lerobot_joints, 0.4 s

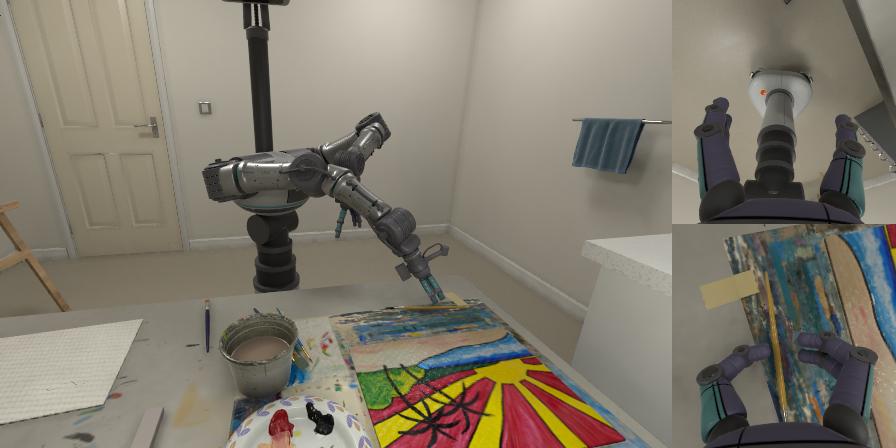R joints 104 -18 -26 45 54 -34 36, 548 -99 30, 52 15 -84, 53 -83 18, 20, tips 0 -16 84, 8 15 84, -8 15 84. L joints 121 10 68 105 117 69 -6, 276 -4 96, 0 0 -100, 0 -100 0, 83, tips 0 50 96, 8 -49 97, -8 -49 97. Torso joints 180. Camera 693 -696 388, -52 79 -33, 83 55 1
{"right_j1.pos": 103.6, "right_j2.pos": -18.0, "right_j3.pos": -25.6, "right_j4.pos": 45.4, "right_j5.pos": 53.5, "right_j6.pos": -34.0, "right_j7.pos": 35.5, "right_grip.pos": 24, "right_thumb_x.pos": 0.0, "right_thumb_y.pos": -15.9, "right_thumb_z.pos": 84.0, "right_index_x.pos": 7.6, "right_index_y.pos": 15.1, "right_index_z.pos": 84.5, "right_middle_x.pos": -7.6, "right_middle_y.pos": 15.1, "right_middle_z.pos": 84.5, "left_j1.pos": 121.0, "left_j2.pos": 10.2, "left_j3.pos": 68.1, "left_j4.pos": 105.3, "left_j5.pos": 117.2, "left_j6.pos": 68.9, "left_j7.pos": -6.0, "left_grip.pos": 100, "left_thumb_x.pos": 0.0, "left_thumb_y.pos": 50.0, "left_thumb_z.pos": 96.0, "left_index_x.pos": 7.6, "left_index_y.pos": -49.3, "left_index_z.pos": 96.7, "left_middle_x.pos": -7.6, "left_middle_y.pos": -49.3, "left_middle_z.pos": 96.7, "t1.pos": 180.2}

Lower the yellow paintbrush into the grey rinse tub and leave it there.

{"right_j1.pos": 104.3, "right_j2.pos": -17.8, "right_j3.pos": -24.9, "right_j4.pos": 45.7, "right_j5.pos": 52.4, "right_j6.pos": -34.1, "right_j7.pos": 36.0, "right_grip.pos": 24, "right_thumb_x.pos": 0.0, "right_thumb_y.pos": -16.5, "right_thumb_z.pos": 84.4, "right_index_x.pos": 7.6, "right_index_y.pos": 15.9, "right_index_z.pos": 84.7, "right_middle_x.pos": -7.6, "right_middle_y.pos": 15.9, "right_middle_z.pos": 84.7, "left_j1.pos": 121.4, "left_j2.pos": 10.2, "left_j3.pos": 68.8, "left_j4.pos": 105.0, "left_j5.pos": 117.9, "left_j6.pos": 69.7, "left_j7.pos": -6.2, "left_grip.pos": 100, "left_thumb_x.pos": 0.0, "left_thumb_y.pos": 50.0, "left_thumb_z.pos": 96.0, "left_index_x.pos": 7.6, "left_index_y.pos": -49.3, "left_index_z.pos": 96.7, "left_middle_x.pos": -7.6, "left_middle_y.pos": -49.3, "left_middle_z.pos": 96.7, "t1.pos": 169.1}
